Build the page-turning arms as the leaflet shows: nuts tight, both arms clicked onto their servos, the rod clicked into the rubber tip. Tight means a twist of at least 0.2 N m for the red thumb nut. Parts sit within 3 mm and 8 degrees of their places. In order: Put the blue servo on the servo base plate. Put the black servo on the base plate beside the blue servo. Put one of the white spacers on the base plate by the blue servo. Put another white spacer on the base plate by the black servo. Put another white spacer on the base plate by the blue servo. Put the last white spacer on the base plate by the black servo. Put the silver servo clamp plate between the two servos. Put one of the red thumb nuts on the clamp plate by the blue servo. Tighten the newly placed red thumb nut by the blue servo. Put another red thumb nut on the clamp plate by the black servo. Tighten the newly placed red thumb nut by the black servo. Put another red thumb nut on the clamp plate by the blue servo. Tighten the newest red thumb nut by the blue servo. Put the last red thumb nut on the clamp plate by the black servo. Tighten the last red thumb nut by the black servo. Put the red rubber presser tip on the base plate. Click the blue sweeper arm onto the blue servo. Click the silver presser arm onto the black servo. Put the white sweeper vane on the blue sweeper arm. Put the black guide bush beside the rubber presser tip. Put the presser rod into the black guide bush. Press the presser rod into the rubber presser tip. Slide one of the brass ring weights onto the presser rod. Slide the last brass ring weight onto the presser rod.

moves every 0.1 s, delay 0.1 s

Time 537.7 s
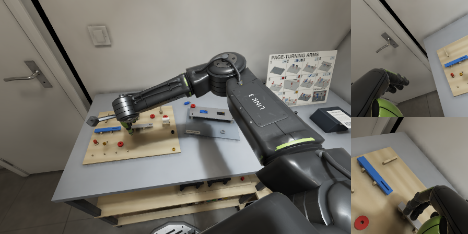C545 R446613350501600500456500590037t515521624i524573626m507573625r490540566l478539560e530541335 L400543286499600500540500408096t515512623i521394624m504394625r487393622l472396602e383505193 E477546

R477511483500489500500
R488519490500494500500
R496525496500498501500
R500521499
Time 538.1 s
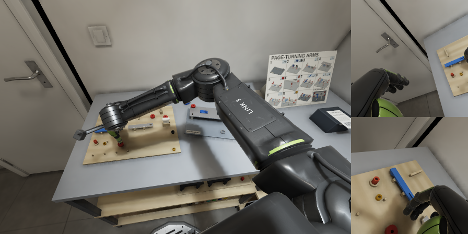C545 R435619343501600500442500582037t515521624i524573626m507573625r490540566l478539560e521544333 L400543286499600500540500408096t515512623i521394624m504394625r487393622l472396602e383505193 E477546

R501510500
hold
hold
hold
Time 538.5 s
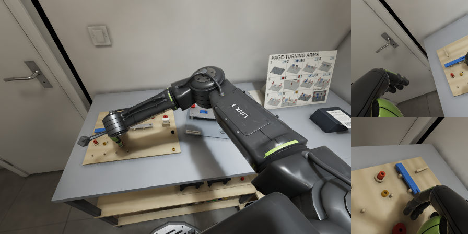C545 R435625343500600500442500582037t515521624i524573626m507573625r490540566l478539560e520549332 L400543286499600500539500408096t515512623i521394624m504394625r487393622l472396602e383505193 E477546

hold
hold
R503499500
hold
hold
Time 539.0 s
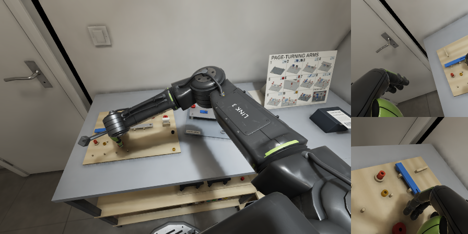C545 R435625343500600500442500582037t515521624i524573626m507573625r490540566l478539560e521549332 L400543286499600500539500408096t515512623i521394624m504394625r487393622l472396602e383505193 E477546

hold
R501507500
R501514500500500501500
R501515499
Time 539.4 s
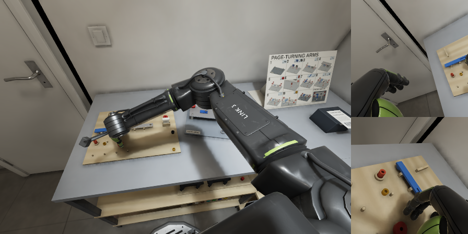C545 R435627343500600500442500582037t515521624i524573626m507573625r490540566l478539560e521550332 L400543286499600500540500408096t515512623i521394624m504394625r487393622l472396602e383505193 E477546

R501510500e498505499
Re497500499
hold
R501499499
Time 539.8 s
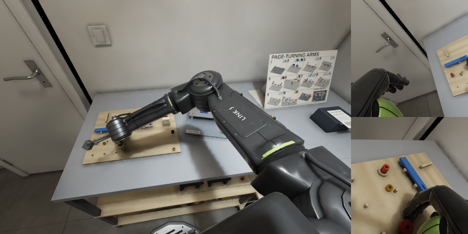C545 R435630343500600500442500582037t515521624i524573626m507573625r490540566l478539560e520552332 L400543286499600500539500408096t515512623i521394624m504394625r487393622l472396602e383505193 E477546

Rt500504500i500493499m500495500
hold
Rt500504500i500494500m500495500
Rt500503500i500496500m500495500
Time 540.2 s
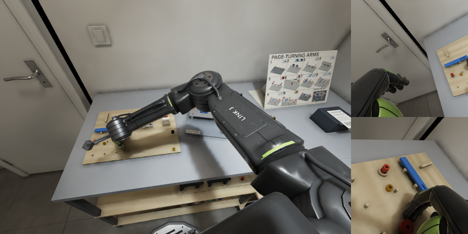C545 R435630343500600500442500582029t515524624i524567625m507569625r490540566l478539560e520552332 L400543286499600500539500408096t515512623i521394624m504394625r487393622l472396602e383505193 E477546

Rt500503500i500496500m500495500
Rt500503500i500495500m500495500
Rt500504500i500495500m500495500
Rt500504500i500495500m500495500
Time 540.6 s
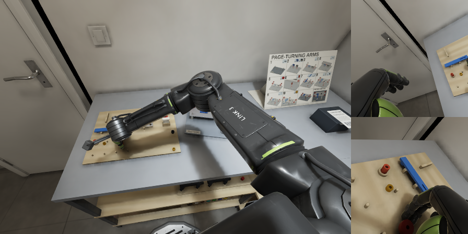C545 R435630343500600500442500582021t515527624i524563625m507563625r490540566l478539560e520552332 L400543286499600500539500408096t515512623i521394624m504394625r487393622l472396602e383505193 E477546

Rt500501500i500499500m500499500
Rt500506499i499498499m500498499r500500499l501500499
Rt501511497i499496498m499497498r500500497l501500497
Rt501512497i499495498m499495498
Rt501513497i499493499m500494498r500500497l501500497
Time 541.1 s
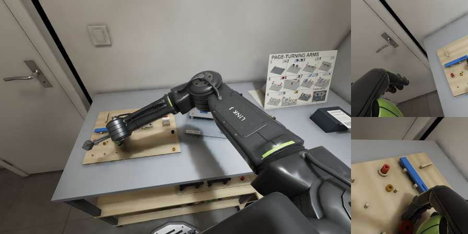C545 R435630343500600500442500582019t515527624i524562625m506562625r490540565l479539559e520552332 L400543286499600500539500408096t515512623i521394624m504394625r487393622l472396602e383505193 E477546

Rt501511497i499493498r500500497l501500497
hold
Rr500500497l500500498
Rt501512497r500501497l500500498
